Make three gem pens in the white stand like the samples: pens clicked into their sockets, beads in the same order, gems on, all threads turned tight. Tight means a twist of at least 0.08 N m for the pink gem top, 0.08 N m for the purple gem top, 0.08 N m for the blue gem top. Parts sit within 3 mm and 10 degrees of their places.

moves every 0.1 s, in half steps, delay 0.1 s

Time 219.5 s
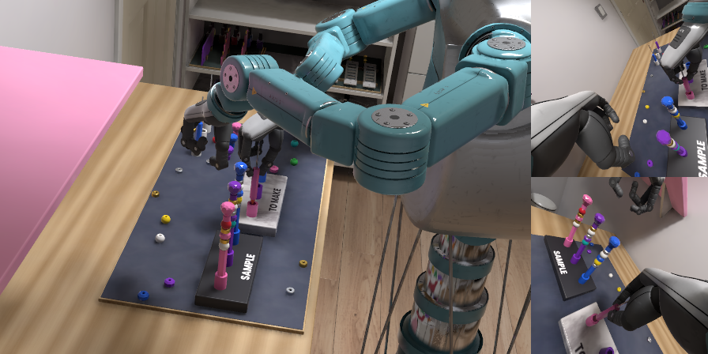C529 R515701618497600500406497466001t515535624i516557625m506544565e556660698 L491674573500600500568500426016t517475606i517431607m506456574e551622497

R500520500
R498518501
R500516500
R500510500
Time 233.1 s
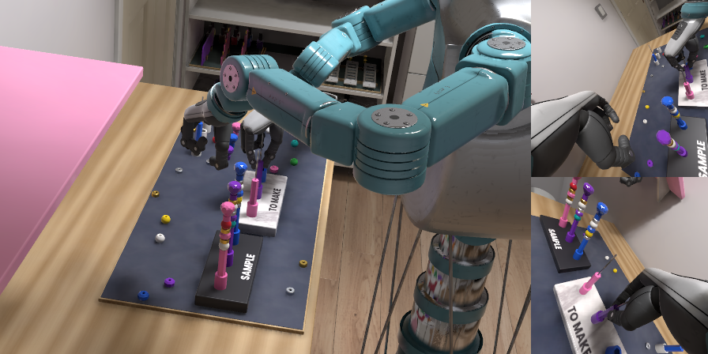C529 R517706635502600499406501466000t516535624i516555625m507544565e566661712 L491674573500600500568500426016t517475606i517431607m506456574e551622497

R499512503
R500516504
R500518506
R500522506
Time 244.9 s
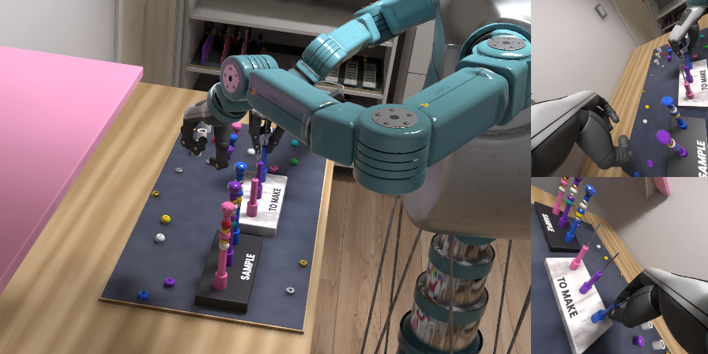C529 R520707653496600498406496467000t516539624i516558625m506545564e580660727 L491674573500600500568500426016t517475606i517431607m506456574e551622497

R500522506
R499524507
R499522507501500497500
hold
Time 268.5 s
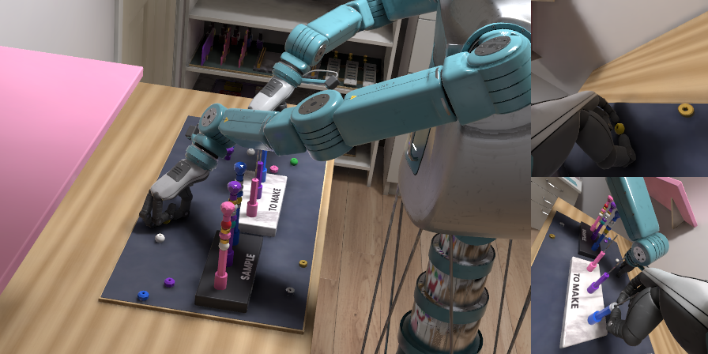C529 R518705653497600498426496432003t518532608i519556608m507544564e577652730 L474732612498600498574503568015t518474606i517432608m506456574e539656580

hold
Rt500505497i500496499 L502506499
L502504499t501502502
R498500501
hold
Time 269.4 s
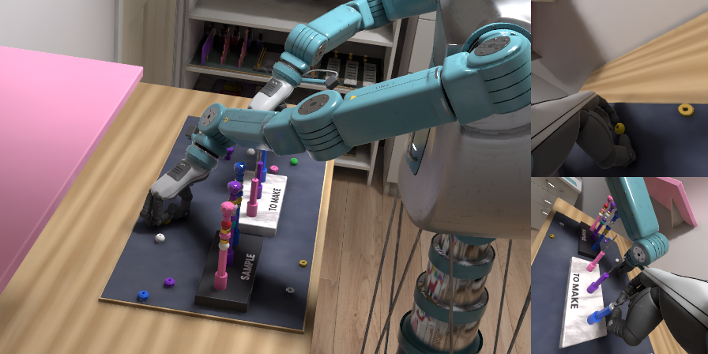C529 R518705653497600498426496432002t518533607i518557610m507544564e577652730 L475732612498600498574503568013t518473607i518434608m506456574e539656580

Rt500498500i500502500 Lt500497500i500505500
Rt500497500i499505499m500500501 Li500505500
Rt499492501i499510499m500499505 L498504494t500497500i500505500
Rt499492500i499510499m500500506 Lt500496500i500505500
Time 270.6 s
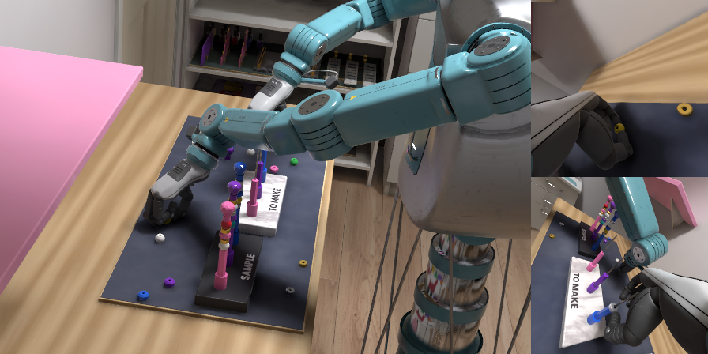C529 R518705653497600498426496432016t517525606i517569608m507544574e577652730 L475732612498600498574503568004t518468606i518442608m506456570e539656580

Li501504498m500500497
hold
Lm500500497
R500500500
hold
Lm500499498
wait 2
R500474500
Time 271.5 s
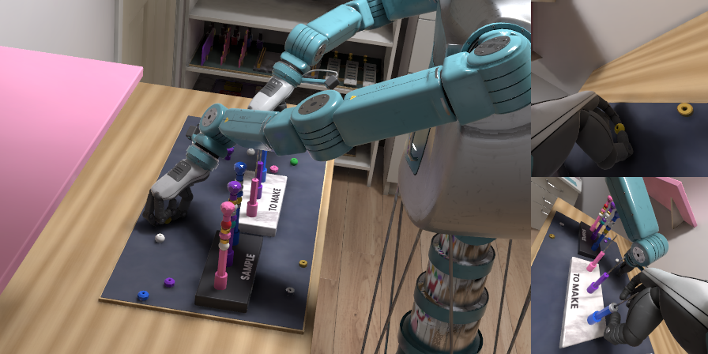C529 R518705653497600498426496432016t517525606i517569608m507544574e577652730 L475732612498600498574503568004t518468606i519441608m506456564e539656580

R500446500
R498426505500502500500
R496424517500506500500e495458519
R494448554499514498500
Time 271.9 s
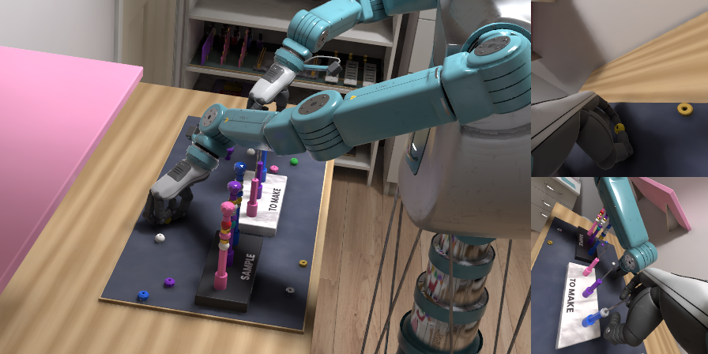C529 R518696653497600498426496433016t517525606i517569608m507544574e576648732 L475732612498600498574503568004t518468606i519441608m506455564e539656580

R488480591501522497500
R485500610501524497500
R485504610501524497500
R485504610502524499500
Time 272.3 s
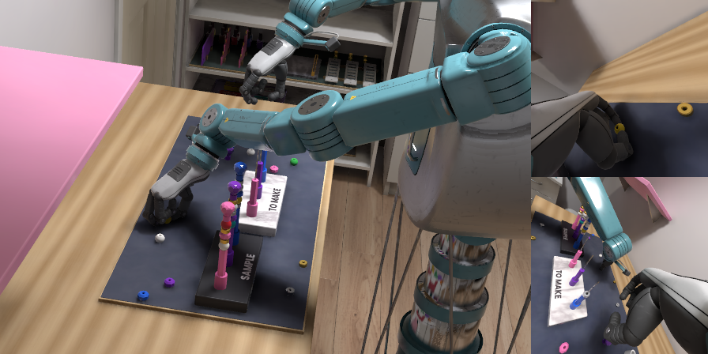C529 R516689669498600498418497443016t517525606i517569608m507544574e583640740 L475732612498600498574503568004t518468606i519441608m506455564e539656580

R485504610502526499500
R486504612501526497500
R486504612501524497500
R485506610502524499500
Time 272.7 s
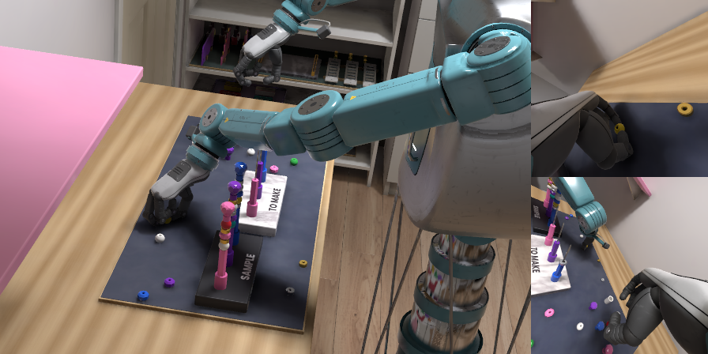C529 R513690693499600499409499460016t517525606i517569608m507544574e594634745 L475732612498600498574503568004t518468606i519441608m506455564e539656580

R485504606502524499500
R488502587502520499500
R492502564502514499500
R495502535
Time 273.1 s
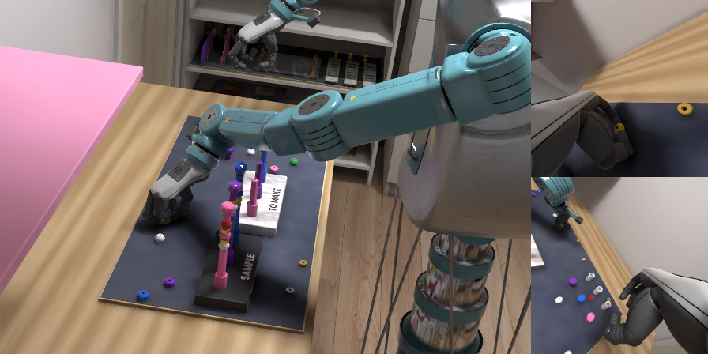C529 R510690715500600500403500475016t517525606i517569608m507544574e600631747 L475732612498600498574503568004t518468606i519441608m506455564e539656580

R496502512500502500500
hold
R499500498
hold
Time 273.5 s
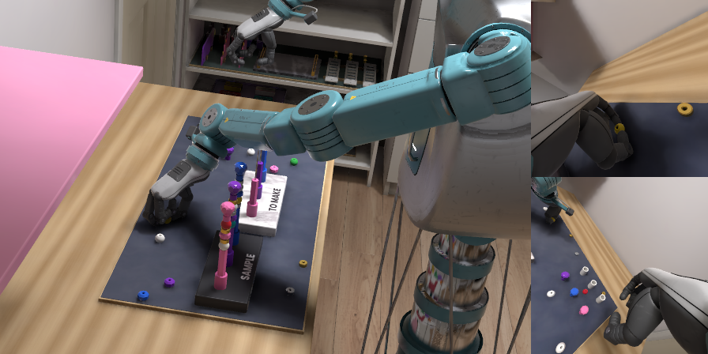C529 R510691719500600500402500478016t517525606i517569608m507544574e601630748 L475732612498600498574503568004t518468606i519441608m506455564e539656580

R500500500 L499498498
L499492498
L503478501500504500500
L508462508500512500500
L517450515500520500500e475486445
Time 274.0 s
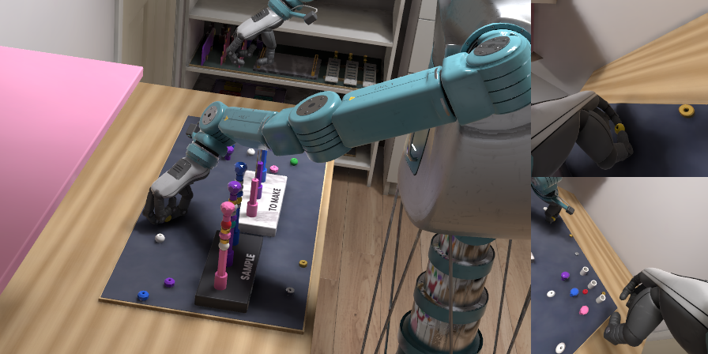C529 R510691719500600500402500478016t517525606i517569608m507544574e601630748 L475730612498600498574503567005t518468606i519441608m506455564e538656577

L530442526500530500500e475480445
L540438535500536500500e479480450
L544436538500536500500e482480462
L545436540500536500500e483478470
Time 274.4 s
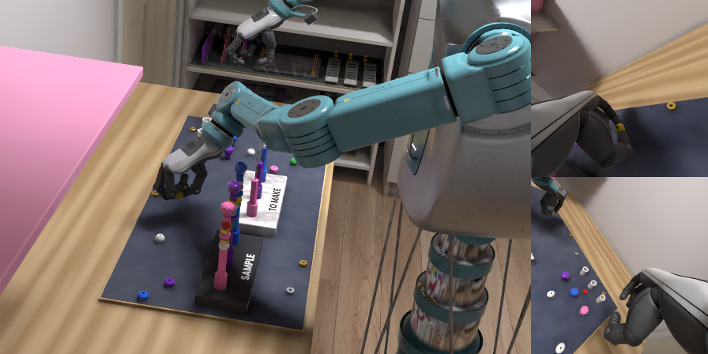C529 R510691719500600500402500478016t517525606i517569608m507544574e601630748 L480718617497600498586504551005t518468606i519441608m506455564e533653566

L545436540499538498500e485474478
L545436540499538498500
L543436541499536498500
L543438541500536500500
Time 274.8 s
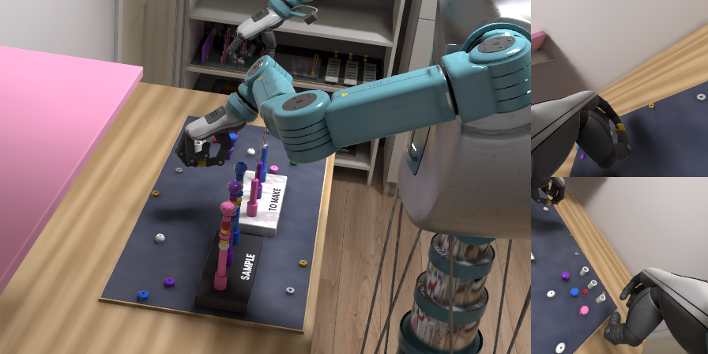C529 R510691719500600500402500478016t517525606i517569608m507544574e601630748 L490705625496600499597504526005t518468606i519441608m506455564e530648561

L545440540500538500500
L547444541499538498500
L549452545499536498500e490472508
L550460549502536499500e493474514
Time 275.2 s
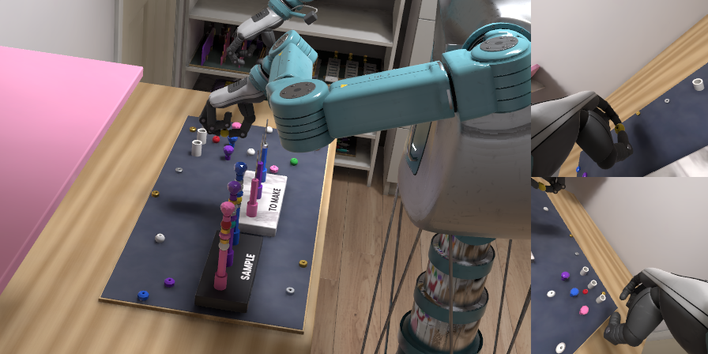C529 R510691719500600500402500478016t517525606i517569608m507544574e601630748 L500692634496600499600504498005t518468606i519441608m506455564e528643560

L554472551502538499500
L559484554499538498500
L559498554500536500500
L549508545500532500500
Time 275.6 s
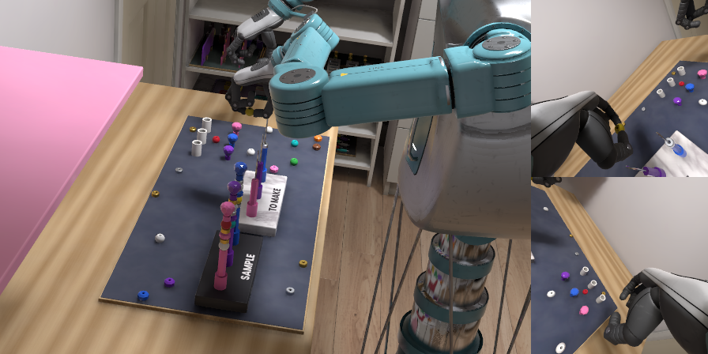C529 R510691719500600500402500478016t517525606i517569608m507544574e601630748 L511686645496600501596504472005t518468606i519441608m506455564e527639564

L531518528500524500500
L517518515502514499500
L506510504502506499500
hold
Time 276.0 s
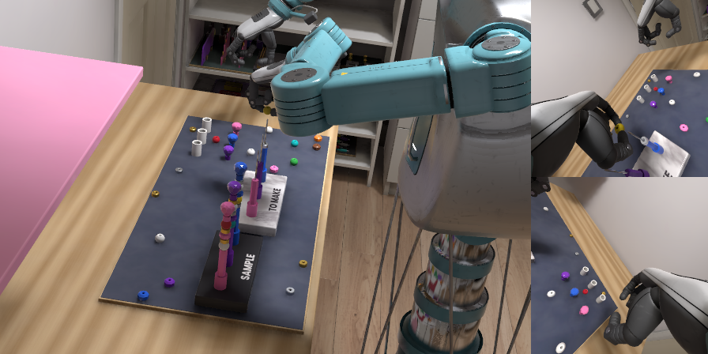C529 R510691719500600500402500478016t517525606i517569608m507544574e601630748 L519688651496600501589504455005t518468606i519441608m506455564e528640567

L500500500
Lt499499499
L500502500
L498508501
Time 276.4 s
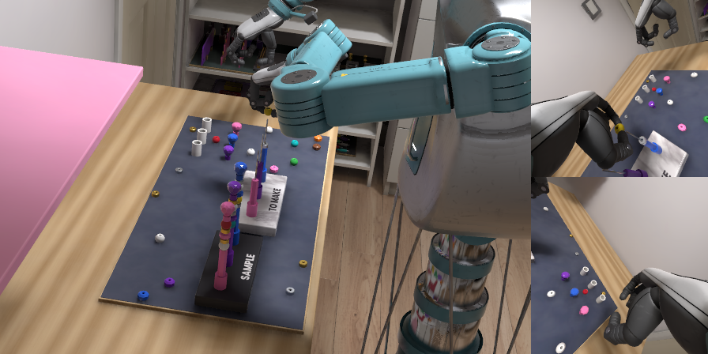C529 R510691719500600500402500478016t517525606i517569608m507544574e601630748 L519689651496600502589504454005t518468606i519441608m506455564e528641567

L499516503
L499518503
L500520500
L500528500e503508501
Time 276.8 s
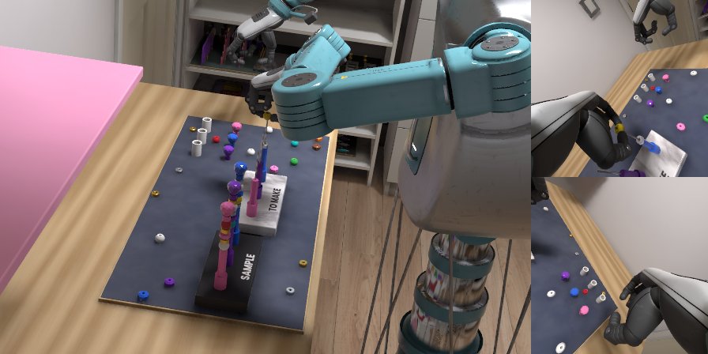C529 R510691719500600500402500478016t517525606i517569608m507544574e601630748 L519692652496600502589504454005t518468606i519441608m506455564e529642567

L500540500e504512500
L500546500
L499546498
L499540498
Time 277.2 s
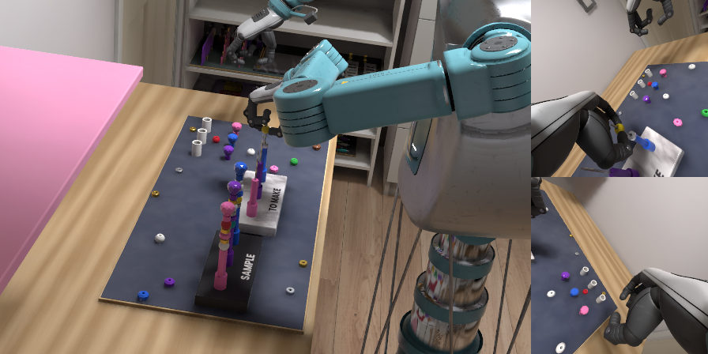C529 R510691719500600500402500478016t517525606i517569608m507544574e601630748 L519700652496600502589504454005t518468606i519441608m506455564e530645567

L498528501
L500514500
L500504500
hold
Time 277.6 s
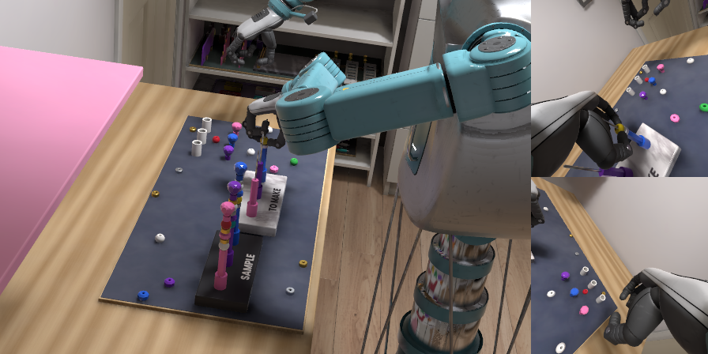C529 R510691719500600500402500478016t517525606i517569608m507544574e601630748 L519705652496600502589504454005t518468606i519441608m506455564e531648567

hold
R511512495500492500500 Li500502499
R525526487500484500500 Lt501500500i500501500
R538540482498476501500 Lt500501500i500499500
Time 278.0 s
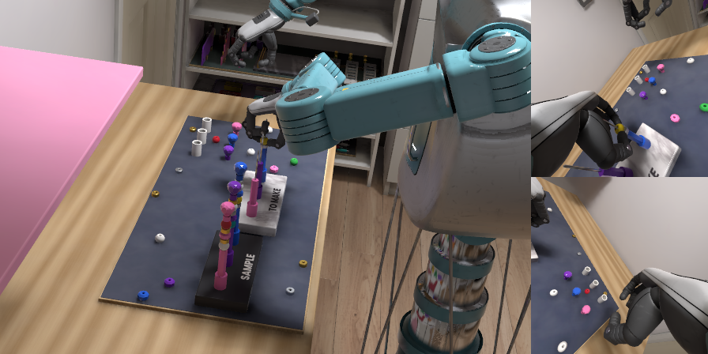C529 R511692718500600500403500474016t517525606i517569608m507544574e601630748 L519705652496600502589504454005t518468606i518441608m506455564e531648567

R545548479498468501500 Lt500502500i500498499
R549552478499466503500 Lt499503501
R550552475499464503500 L500496500t500504501i500497500
R550552475498464501500 L500474500t499507500i499492500m500501504
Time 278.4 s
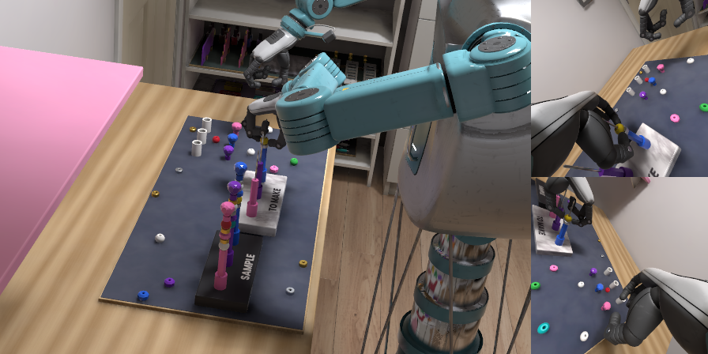C529 R521702714499600499412498453016t517525606i517569608m507544574e605630748 L519705652496600502589504454008t517471607i518439607m506455564e531648567

R549552478498466501500 L500448500t500504499m500500506
R549554478500466500500 L500424500500502500500m500500506e482458499
R549552478501464502500 L498412496499504498500m500500506e481450495
R545554477499464503500 L487418473499508498500e480452467
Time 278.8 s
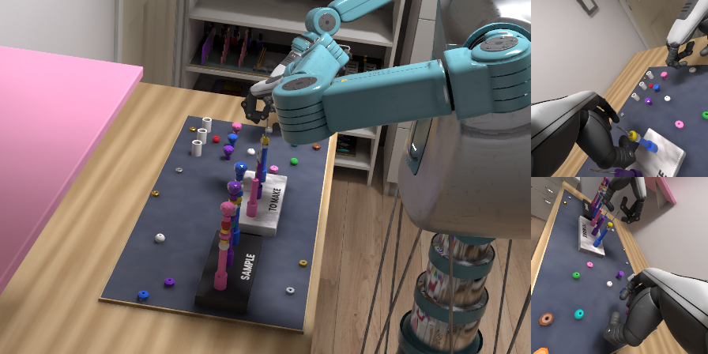C529 R531713709498600498426498433016t517525606i517569608m507544574e608632748 L519693652496600502588504453017t517476606i517431607m506456570e529644567

R540554481498468501500 L473434446500514500500m500501503
R527548487500476500500 L461460421500516500500
R512538493500486500500e487518495 L456484408500516500500m500500501
R503524497500492500500 L453496401500514500500
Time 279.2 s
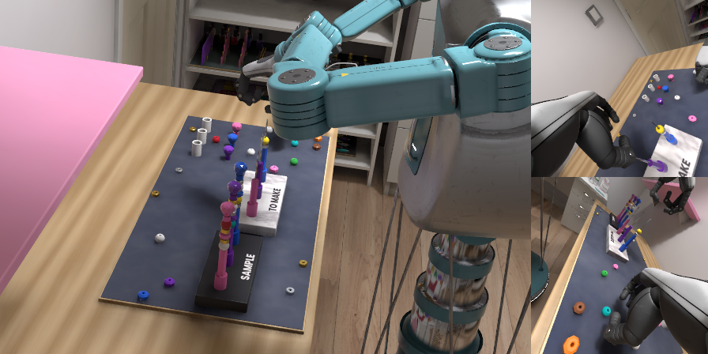C529 R538724705498600497441496419016t517525606i517569608m507544574e607636747 L512681639497600502584504445016t517476606i517431607m506457574e526635554

R500508500 L452500399500514500500e519484388
L452500399500514500500e526478394
L453500401499514498500e531478403
L451500401497514499500e535480412
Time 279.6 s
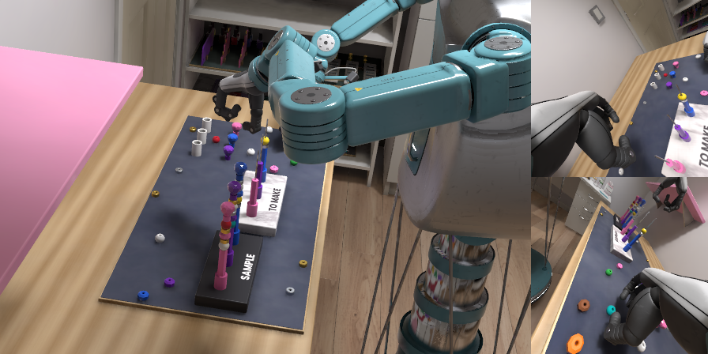C529 R539726705498600497443496418016t517525606i517569608m507544574e606638747 L502681618497600503577504437017t517476606i517431607m506456574e529632530

L450502399500512500500e540482419
L452508399500514500500
L453512401500514500500
L454526404500514500500
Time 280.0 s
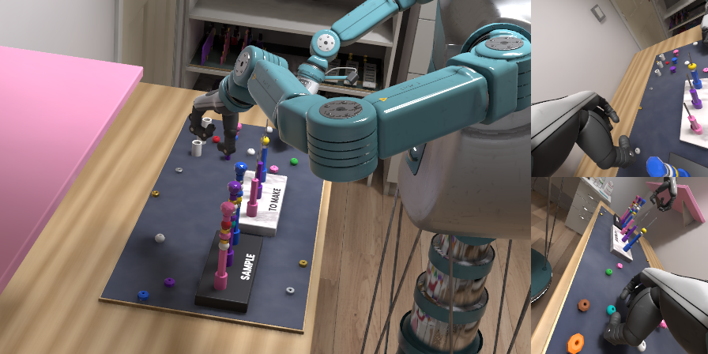C529 R539726705498600497443496418016t517525606i517569608m507544574e606638747 L492682597497600503570504429017t517476606i517431607m506456574e537628513

L456540408500514500500
L459556415498516501500
L461566421498516501500
L465576426498514501500
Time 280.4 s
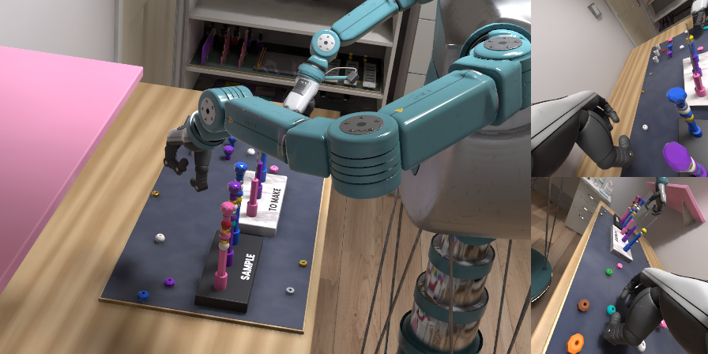C529 R539726705498600497443496418016t517525606i517569608m507544574e606638747 L483691578498600503563504422017t517476606i517431607m506456574e544629504

L467578429500514500500
L467580431500514500500
L467580431498514501500
L466580432499516503500
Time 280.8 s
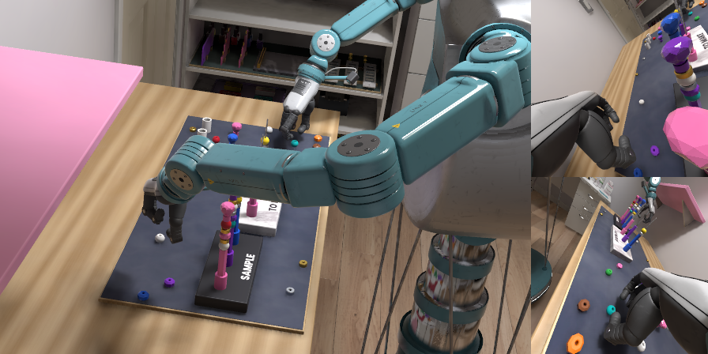C529 R539726705498600497443496418016t517525606i517569608m507544574e606638747 L475708563499600504555504416017t517476606i517431607m506456574e545636505

L468580438499514503500
L479572455498510501500
L489558474498506501500
L495532489
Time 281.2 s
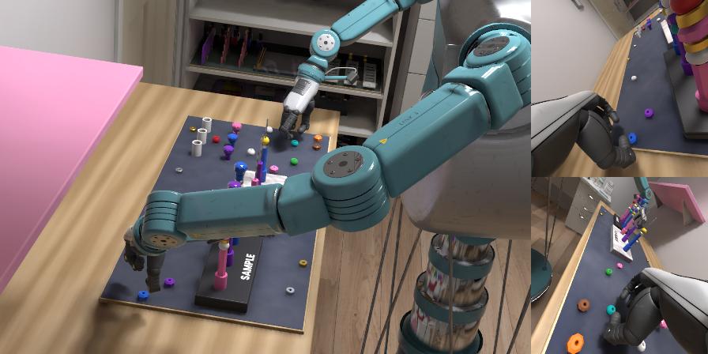C529 R539726705498600497443496418016t517525606i517569608m507544574e606638747 L470723553499600504547504412017t517476606i517431607m506456574e543647514

hold
hold
L500500500
hold
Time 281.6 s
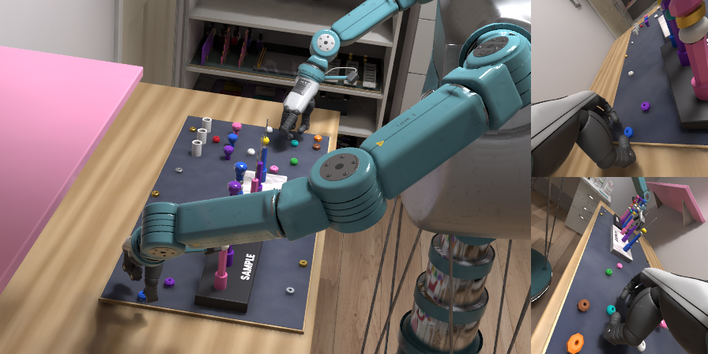C529 R539726705498600497443496418016t517525606i517569608m507544574e606638747 L470726552498600503547504412017t517476606i517431607m506456574e543650516

R500508500
R501522502
R501532502
R500532500
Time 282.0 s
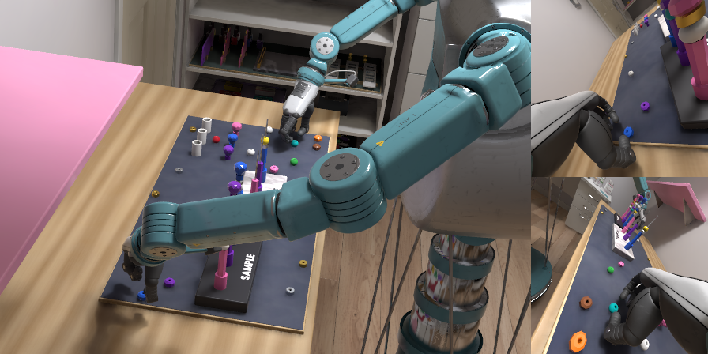C529 R539729705498600497443496418016t517525606i517569608m507544574e606639746 L470726552498600503547504412017t517476606i517431607m506456574e543650516

R500524500
hold
Rt500500501
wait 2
Rt501504501i501495500
